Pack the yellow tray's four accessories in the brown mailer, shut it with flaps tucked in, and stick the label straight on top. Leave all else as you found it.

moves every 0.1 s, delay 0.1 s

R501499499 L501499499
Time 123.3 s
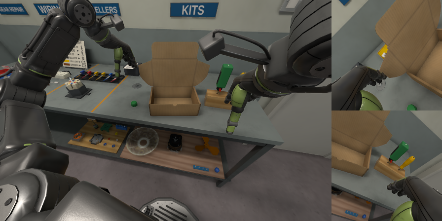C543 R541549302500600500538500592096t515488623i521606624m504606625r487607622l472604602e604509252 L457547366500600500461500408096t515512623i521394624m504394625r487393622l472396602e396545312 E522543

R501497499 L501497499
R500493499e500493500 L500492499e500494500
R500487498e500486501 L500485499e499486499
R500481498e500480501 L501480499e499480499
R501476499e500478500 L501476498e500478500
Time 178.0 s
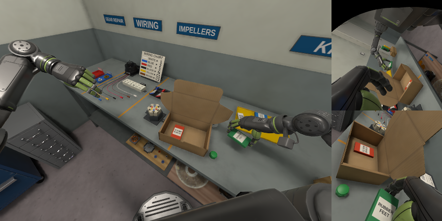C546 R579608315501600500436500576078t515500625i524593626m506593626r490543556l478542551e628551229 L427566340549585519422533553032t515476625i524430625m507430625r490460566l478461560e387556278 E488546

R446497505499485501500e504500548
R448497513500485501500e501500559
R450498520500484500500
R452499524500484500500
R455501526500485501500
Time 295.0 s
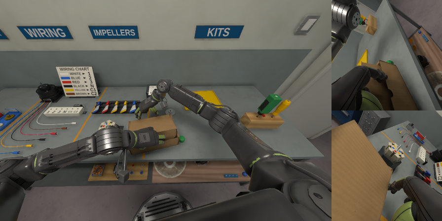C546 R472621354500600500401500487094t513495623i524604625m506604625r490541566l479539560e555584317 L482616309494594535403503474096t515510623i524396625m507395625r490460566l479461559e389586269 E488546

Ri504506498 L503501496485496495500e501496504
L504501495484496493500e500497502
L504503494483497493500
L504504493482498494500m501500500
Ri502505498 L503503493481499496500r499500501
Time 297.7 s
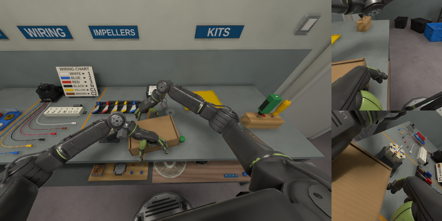C546 R472621353500600500401500486096t516493623i524604625m506604625r490541566l479539560e556584317 L485621299518584448406499466096t515510623i524396625m506396625r490460566l479461560e395591271 E488546

Ll499500502
hold
hold
Rt503501501 Lr501500500l500499501
hold
hold
hold
hold
Rt503501500
hold
Lr499500499
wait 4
R500488501t500517502i500488500m500489500 L500494494t500486501i500513501m500511500
R500476504501501501500i500487500m500487500 L497482492t500485501i500514501m500512500l500500501
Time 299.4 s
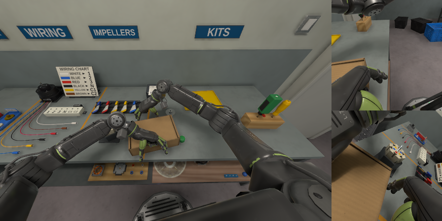C546 R472619353500600500401500486091t516496624i523601625m506602625r490541566l479539560e555583317 L485621298518583448406499466095t515508624i524399625m506398625r490460566l479461560e394591271 E488546

R501470510503506503500t499515501i500488500m500488500 L489470495501501501500t500487500i500512500m500512500l500500499
R503473515504512504500t499509500i500488500m500488500 L479465500505502502500t500490499i500509499m500512500
R503481517505515506500t499507499i500487500m500488500 L467472508510502503500t500488500i500510500m500512500
R503488517506516507500t500507500i500488500m500488500 L457483516514503504500t500485500i500512500m500512500r500500501
R504494516507517508500t500508500i500488500m500488500 L453489519516503504500t500487500i500512500m500512500e478479485
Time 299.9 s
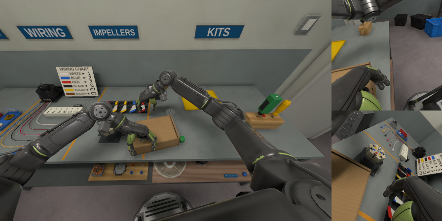C546 R473608361493600507400493504053t515514624i523581625m506583625r490541566l479539560e559580318 L473608300514589456405499468057t515488624i524417625m506416625r490460565l478461559e388583269 E488546

R504495516507517508500t500509500i500489500m500488500 L453489520516503505500t500495500i500507500e480481484
R504494516507516508500t500509500i500495500m500493500 L453490519516503505500t500498500i500502500m500502500r500500499e483485483
R504494515507516507500t500503500i500496500m500495500 L454490519516503505500t500499500i500504500m500504500r501500500
R504495515506517507500t500503500m500497500 L456491519516503505500t500497500m500504500
R504495515506517507500t500503499i500497499r500500499l500500499 L459491517514502504500t500498500i500502500m500502500
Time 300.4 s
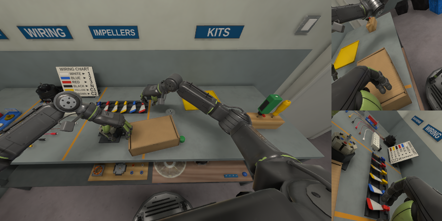C546 R474605371484596524410476535031t515524625i523569625m506569625r490541566l479539560e566585314 L445603314503599488403500474036t515479624i524428625m506428625r490460566l478461559e376574258 E488546

R503495515507517507500t500501500i500499500m501500500r500499500l500499500 L468493513511502503500t500492499i500504499m500504499r500500498l501500499
R503495515507517508500t500501500m500499500 L479495508508501503500t500498500i500502500m500501500r499500500l501500500
R503494516507516508500m500500501 L490497504t500494499i500504499m500504499r499500499l500500499
R504495516507516507500m499500500 Lt500503500i500499500m500499500r500500501l500500501
R503496515507517507500
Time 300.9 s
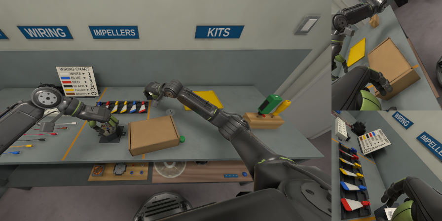C546 R476602381481589541429459557028t515525624i523568625m506568626r490540566l479539560e566592311 L435601319500600500403500475027t515473624i524432625m506431625r490460565l479461559e374572254 E488546

R503499514507517507500
R503501514507517507500
R503504513507517507500
R502507511507517507500m501500500e480520487
R502510510507517507500e478520485
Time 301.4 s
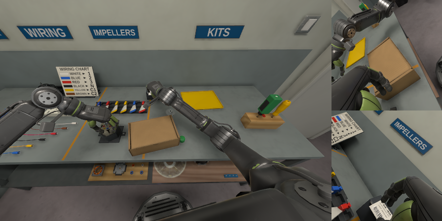C546 R477604389485581556456443569028t515526624i523568625m506569625r490540566l479539560e557602305 L435601319500600500403500475032t515477624i524430625m506429625r490460566l479461560e374572254 E488546

R502513509507517507500e475520483
R502515508507517507500e473518481
R501516507507517507500e471515482
R501515507507517507500
R502514507507515507500
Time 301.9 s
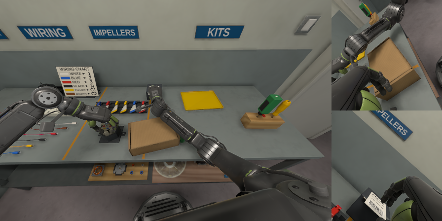C546 R478612395494572569487431571028t515526624i523568625m507569625r490540566l479539560e543611296 L435601319500600500403500475032t515477624i524430625m506429625r490460566l479461560e374572254 E488546

R501511506506512505500
R502506503503508503500
hold
hold
hold
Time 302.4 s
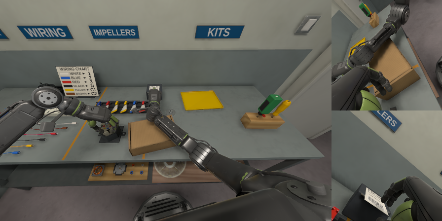C546 R478616397499569573499427569028t515526624i523568625m507569625r490540566l479539560e537612293 L435601319500600500403500475032t515477624i524430625m506429625r490460566l479461560e374572254 E488546

hold
hold
R499502504
R498506509e497491510
R498507512499500500500e498488514
R500506513e496488513
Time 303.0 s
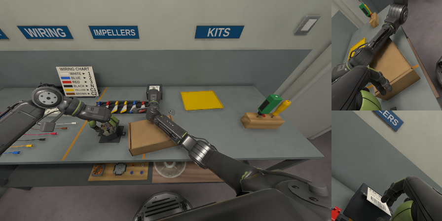C546 R477618400499569572499428569028t515526624i523568625m507569625r490540566l479539560e536609297 L435601319500600500403500475032t515477624i524430625m506429625r490460566l479461560e374572254 E488546

R500503513e494489510
R500500512e493490509
R501500512e494490509
R501499510e496490509
R501498506e497492507
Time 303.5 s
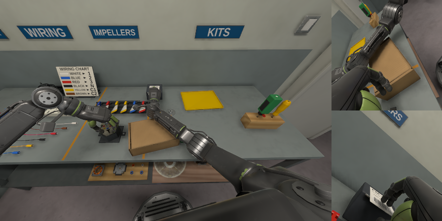C546 R477619407499569572499428569028t515526624i523568625m507569625r490540566l479539560e534604301 L435601319500600500403500475032t515477624i524430625m506429625r490460566l479461560e374572254 E488546

hold
hold
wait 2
Rt500505500i500495500m500495500
R500498499e500497503
Rt500505500i500495500m500495500e501497504
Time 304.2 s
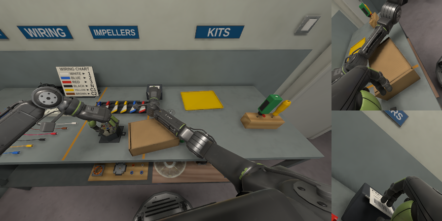C546 R477620408499569572499428569021t515529625i523565626m507565625r490540566l479539560e534603302 L435601319500600500403500475032t515477624i524430625m506429625r490460566l479461560e374572254 E488546

Rt500505500i500495500m500495500
Rt500504500i500495500m500495500
Rt500504500i500495500m500495500
Rt500505500i500494500m500495500
R502498499t500505500i500494500m500495500e501497503
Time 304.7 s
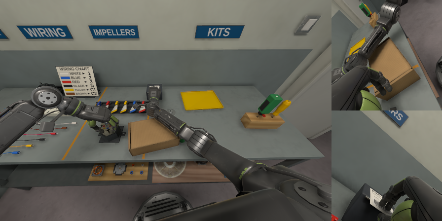C546 R476619408499569572499428569008t515535625i524558626m507558625r490540566l479539560e534602303 L435601319500600500403500475032t515477624i524430625m506429625r490460566l479461560e374572254 E488546

R502497499501500500500t500505500i500494500m500495500e502497503
R502497499t500502499i500498499m499498499
R501498499501500500500t500507497i499496498m499497498r500501499l500501499
R501497499t501512495i498494497m499495497r500500497l501500497
R501497499501500500500t501514495i498492497m500494497
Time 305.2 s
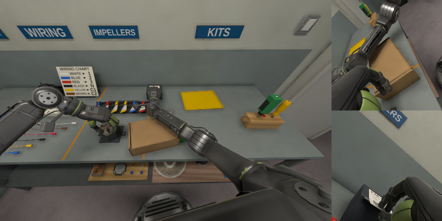C546 R477618408499568573499427568002t516539624i524555626m506556625r490540565l479539559e535602303 L435601319500600500403500475032t515477624i524430625m506429625r490460566l479461560e374572254 E488546

R501497498t501511496r500500497l501500497
R501494496502500500500i498492497m500493497r500500497l501500497
R501489493504500500500t500508497i498491496r500500497
R501483489506500501500r500500497l500500498
R502478488508500501500m499494497r500500497l500500498
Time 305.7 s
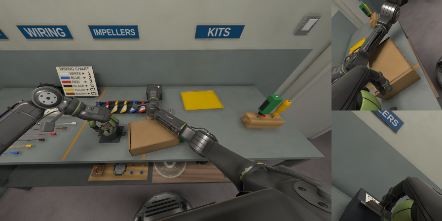C546 R477614405499564577499423564000t515543622i523553625m507554625r491540561l480539554e537604302 L435601319500600500403500475032t515477624i524430625m506429625r490460566l479461560e374572254 E488546

R501471485511500500500i499493498
R501466482514500500500r500501497l500501498
R501466481515500500500
R501468482514500500500e509502500
R501475485510500501500
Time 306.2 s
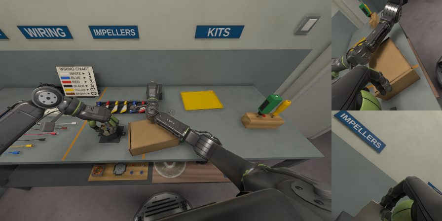C546 R477598398499546589499411546000t515542622i524552625m506554625r491541557l479540552e541607301 L435601319500600500403500475032t515477624i524430625m506429625r490460566l479461560e374572254 E488546

R501482490507500501500t501507498r499501499l500501499
R501491495504500500500
hold
hold
R502499489500499500500r500502499l500501500
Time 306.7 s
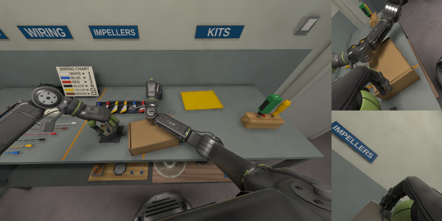C546 R477592395499537593500407537000t515542623i524552625m506554625r490541556l478541551e543607301 L435601319500600500403500475032t515477624i524430625m506429625r490460566l479461560e374572254 E488546

R503499477500497500500
R505499465501496501500
R507499456501495501500e523515483 L503499500
R507500450501494500500e525515482 L508499505
R507500449501494500500e524514480 L515499511
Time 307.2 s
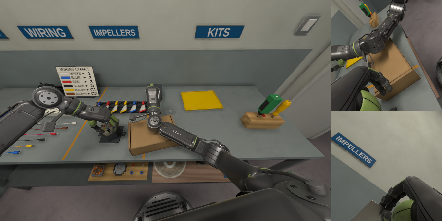C546 R478592378493536593498407536000t515542623i524552625m506554625r490543556l478542551e551613295 L436601319500600500403500475032t515477624i524430625m506429625r490460566l479461560e374572254 E488546

R507500449501494500500e522513479 L524499518
R507500449501494500500e521511479 L531498524
R506503448502495501500e520510477 L533499526
R507505448505495501500e519509476 L531499524
R507508448508496502500e520509475 L525499518
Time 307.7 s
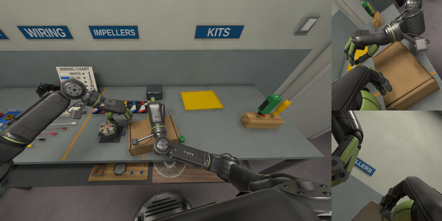C546 R481593348482532593494405532000t515542623i524552625m506554625r490543556l478542551e565621280 L451601332500600499403500476032t515477624i524430625m506429625r490460566l479461560e385573271 E488546

R506513449510497502500e518508475 L517499511
R505516452512497503500e515506478 L508498505
R505517457513498503500e512504482
R503515467511499502500
R502511478508499502500t500506498i498493496
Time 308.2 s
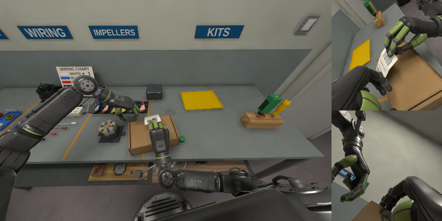C546 R483601325477513596497401512000t515542623i524552625m506554625r490543556l478542551e573623270 L455601335500600500403500475032t515477624i524430625m506429625r490460566l479461560e388573275 E488546

R501505489
R500501496i498492497m499493496
hold
hold
R501507498500502500500 L501499499
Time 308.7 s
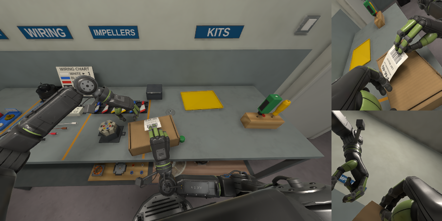C546 R483602322476509597498400509000t515542623i523552625m505553624r490543556l478542551e573624268 L455601335500600500403500475032t515477624i524430625m506429625r490460566l479461560e388573275 E488546

R502515498499504500500 L503499500
R502515498494504498500 L511502501
R501512499488502497500 L522504504
R501508499484501496500 L535508507
R501506499483500496500 L544511509
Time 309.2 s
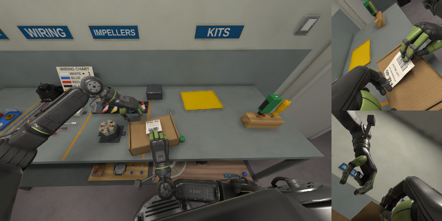C546 R484610321482525595495403524000t515542623i523552625m505553624r490543556l478542551e572626263 L464603337500600500403500476032t515477624i524430625m506429625r490460566l479461560e394575280 E488546

R501504499485500496500 L544515508
R501504499488500497500 L538519507e524507514
R500502499493500498500 L522521504e514507506
L507520500
L500516498
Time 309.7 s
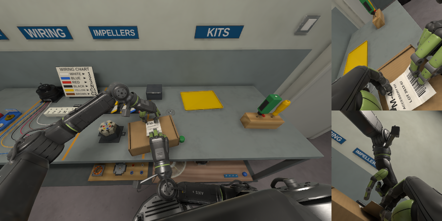C546 R484613321483543589490410542000t515542623i523552625m505553624r490543556l478542551e571626260 L479614340499600500403499476032t515477624i524430625m506429625r490460566l479461560e403579285 E488546

L499510499
L500505499
Lm500500501
L500502499500501500500t500497500
Lt501492499i500502500m500502500r500500498l500500498
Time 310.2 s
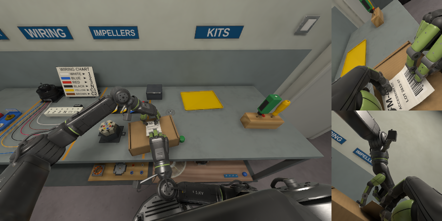C546 R484613321483542589490409541000t515541623i523552625m505552624r490543556l478542551e571626260 L479616341500600500403500476032t515477624i524431625m506430625r490460566l479461560e403581285 E488546

Lt501487498i499505499m500504499r500500497
Rt500506498i499494497m500496498 Lt501489498l501500497
R501498499t500502499i500498499m500499499 L499504499t500496500i500502500r500500497
R501497499t500499500i500501500m500501500 L498504499t499510502i501496501m501496502r500500502l500500502
R500497500t500497500i500503500m500503500 L498504499m501495502l500500502
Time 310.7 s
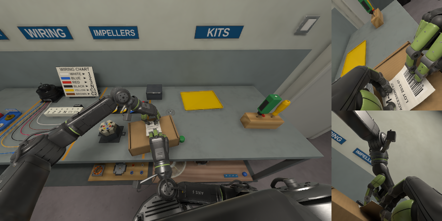C546 R484612321483542589491409541000t515541623i524553625m506553624r490543556l478542551e571626260 L480617341501600501403501476017t516466623i523434624m506434624r490460563l479461557e404581285 E488546

R500496500t499495500i500505500m500505500 Lt498513502i501494502r500500502
R500496500t500491501i500509500m500507501r500498504l500498504 L499505498t498512502m500495502r500500501l500500501
Rt500490501m500506501r500499504l500499503 Lt498512501i501495501
Rt500491501m501504501r500498507l501498506 Lt499510501i501494501m500496501
Rt500493500m501502500r500500504l501500503 L500499500500500500500t499509501m500496501
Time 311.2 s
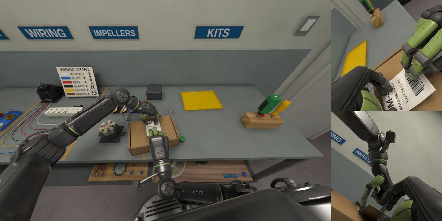C546 R484611322483542589490409541017t515530624i523562625m506561625r490542560l478540554e571626261 L479616341501600501403501476032t515477624i524431625m506431625r491460566l479461559e403581285 E488546

Rt500495500r500500504l500500503 Lm500495501
Rm500501500r500500502l500500502 Lt500502501
Rt500500501r500500502 Lt501495500i499501500m500499501
Lt501494499i499502499
Rt500502501r500499501l500500501 Lt501493499
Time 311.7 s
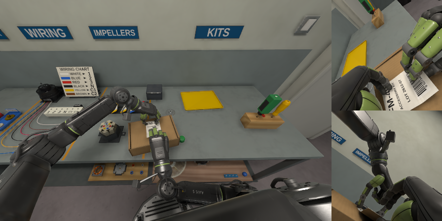C546 R484611321483542589490409541022t515526625i523562625m506562625r490541565l478540558e571626261 L480616341501600501403501476037t515480625i524428626m506428626r491460566l479461559e404581285 E488546

Rt500503500r500499501 Lt500497499i500502499m500501500
Rt499503500 Lt500499500i500501500
Rt499503499r500500501l501499501 L500502498
R500499498t499503499 L499505498499500501500
L498507497
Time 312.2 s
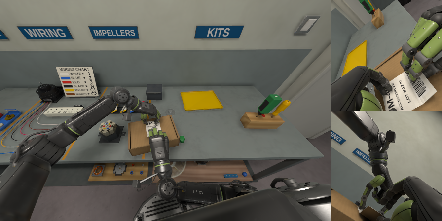C546 R484611321483542589490409541019t515528625i523562625m506562625r490540566l479539560e571626260 L480616341501600501403501476033t515477624i524430625m506429625r490460566l479461559e404581285 E488546

R500497498t499503499 Lm500501500
R500496499
R500495499t499504499
R500496498
R501496497
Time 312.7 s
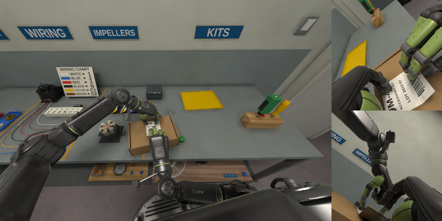C546 R484611322483543589490409541019t515529625i523562625m506562625r490540566l479539560e570626261 L479616341501600501403501476032t515476624i524430625m506429625r490460566l479461559e403581285 E488546

R501496496t500504499 Lm501502500
Rt500505499
R501497496
R501497496 Lt501501501
R500498497t500501500 Lt501502501m500501501
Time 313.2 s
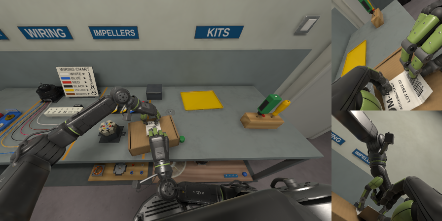C546 R484610320483542589491409541015t515532624i523562625m506562625r490540566l479539560e570626260 L479616341500600501403501476031t514476624i523429625m507430625r490460566l479461559e403581285 E488546

R500498498t500499500
hold
R500499498 Lm499500501
R500499498 Lt502503501
R500498497 Lm499499501
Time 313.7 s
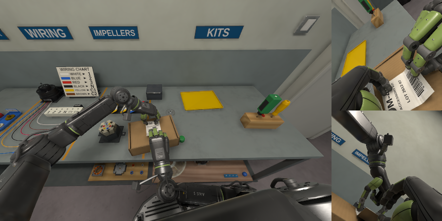C546 R484609320483542589490409541016t515532624i523562625m506562625r490540566l479539560e570627260 L479616341500600501403500476031t514476624i524430625m506431625r490460566l479461559e403581285 E488546

hold
R500499499
Lm500498500
Lt503504500
hold
Lt503504500m500498501
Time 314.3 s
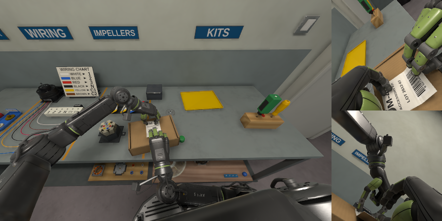C546 R484609319483542589490409541016t515532624i523562625m506562625r490540566l479539560e570627260 L479616341500600501403500476031t514475624i524430625m506430625r490460566l479461559e403581285 E488546

Lt504504501
hold
R499500500 Lt503504501
Lm500497501
R500499500
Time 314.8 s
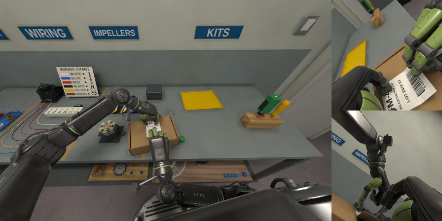C546 R484609319483542589490409541016t515532624i523562625m506562625r490540566l479539560e570627260 L479616341500600501403500476033t516477624i524430625m506430625r490460566l479461559e403581285 E488546

hold
Rt500495500i500504500m500505500 Lt502502501
R501499497497500500500t500483500i500516500m500517500 Lm501497501
R502497493494500500500t500479500i500521500m500521500
R504496491491499499500 Lt501501500
R507496491490499499500t500491500 Lt500501500
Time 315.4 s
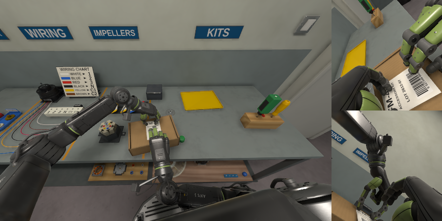C546 R485609317483548586490412547049t515515624i524579625m506580625r490540566l479539560e570627257 L479616341500600501403500476033t517478625i524430625m507430625r491460566l479461559e404581285 E488546

R517495498491500499500 L500502498
R528494507493501498500 L500496498t499501501m500498502
R534494514494501498500e528489508 L504491492m500498502
R535493517495502499500e530486512 L508488484t499499500m500500501
R534493519496502500500e528485513 L509493478t499498499m500502499
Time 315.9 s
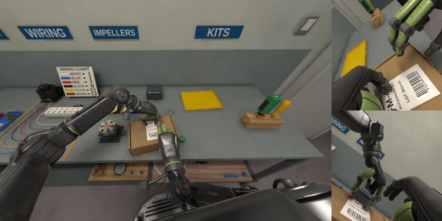C546 R497607319485560578488420559060t515509624i524584625m506584625r490540566l479539560e582623258 L480614338500600500403500476036t516479625i524430625m507427627r491460566l479461559e403580284 E488546

R532493522496503500500e527484513 L507502477
R531493524496503499500 L504509484
R530492525497503499500 L501511494
R525494521498502499500 L500509498
R519495516498502499500 L500505499
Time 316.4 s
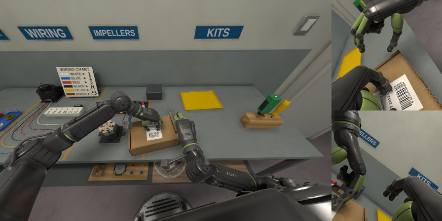C546 R514604332489566574490425565060t515509624i523584625m506584625r490540566l479539560e595613265 L483617331500600500403500476032t515477624i524430625m507430625r491460566l479461559e401583282 E488546

R511497509 L499505499
R504498503 Lm499499500
L499501499
L499495498t500499500m499499501
L501490492
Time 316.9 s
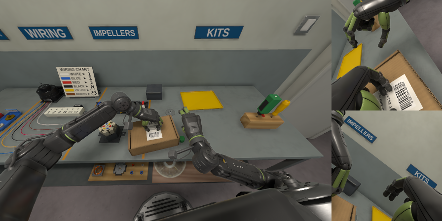C546 R519603335490567573491426567060t515509624i523584625m506584625r490540566l479539560e598611266 L482617331500600500403500476033t515477624i524430625m506430625r491460566l479461559e401582282 E488546

L503487484
L505494478m501500500
L505502478
L503509485
L501511494
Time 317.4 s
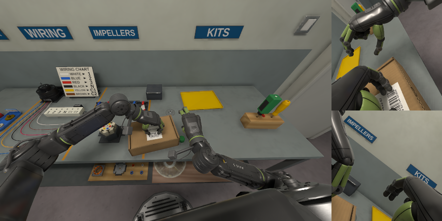C546 R519603335490567573491426566060t515509624i523584625m506584625r490540566l479539560e598611266 L485615322500600500403500476032t515477624i524430625m507429626r490460566l479461559e398583280 E488546

L500509498
L500505499
hold
hold
L499498499
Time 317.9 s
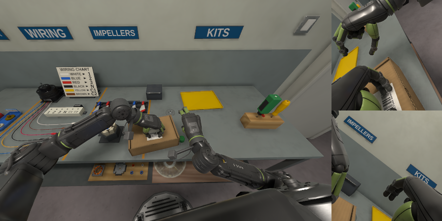C546 R519603336490567574491426566060t515509624i523584625m506584625r490540566l479539560e598612266 L485617322500600500403500476032t515477624i524430625m507430625r491460566l479461559e398584279 E488546

L499489499
L495475497m499500500
L488466494
L477468490m500501500
L467474486
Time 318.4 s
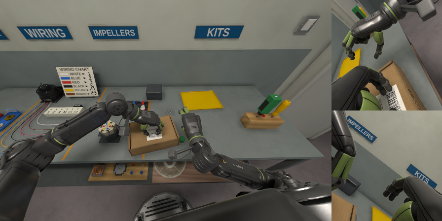C546 R518603335490567573491426566060t515509624i523584625m506584625r490540566l479539560e598611265 L481607320500600500403500476032t515476624i524430625m506429625r490460566l479461559e394579278 E488546

L463480485e472486479
L465483486
L473487489
L481490492
L490495495
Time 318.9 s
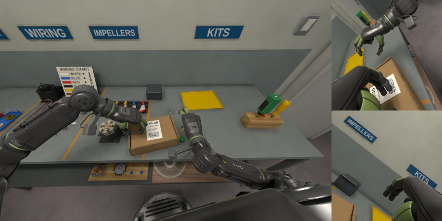C546 R519603335490567573491426566060t515509624i523584625m506584625r490540566l479539560e598611266 L464598314500600500403500476032t515476624i524430625m506430626r490460566l479461559e382573269 E488546

hold
hold
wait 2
L500499499
L499499499
hold
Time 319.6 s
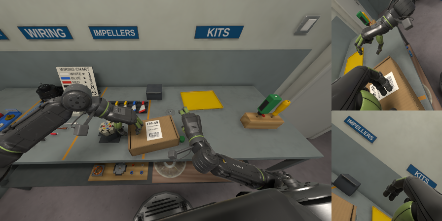C546 R519603335490567573491426566060t515509624i523584625m506584625r490540566l479539560e598611266 L462597313500600500403500476032t515476624i524430625m506430626r490460566l479461559e382573268 E488546

hold
hold
hold
hold
hold
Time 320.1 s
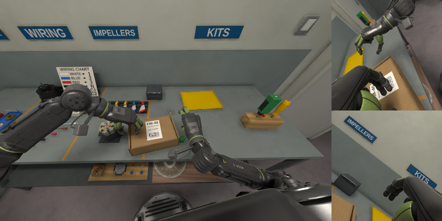C546 R519603335490567573491426566060t515509624i523584625m506584625r490540566l479539560e598611266 L462597313500600500403500476032t515476624i524430625m506430626r490460566l479461559e382573268 E488546

hold
hold
hold
hold
hold
